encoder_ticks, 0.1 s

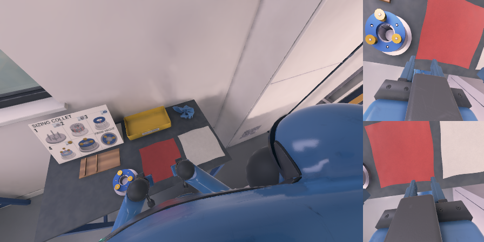R joints -38 -26 132 -13 -88 37, 309 -104 125, 37 0 -93, 0 -100 0, 38. L joints -40 -25 131 -14 -89 38, 310 87 127, 38 0 -93, -1 -100 -1, 42. Torso joints 810. Base. Camera 95 -35 876, 54 -22 -81, -38 -92 0
1614,1748,3550,1896,1043,2466,38,1593,1758,3544,1890,1037,2477,42,810,0,0,2048

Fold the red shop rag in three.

1608,1755,3546,1893,1037,2471,38,1605,1756,3544,1896,1043,2467,42,810,-4,-9,2040
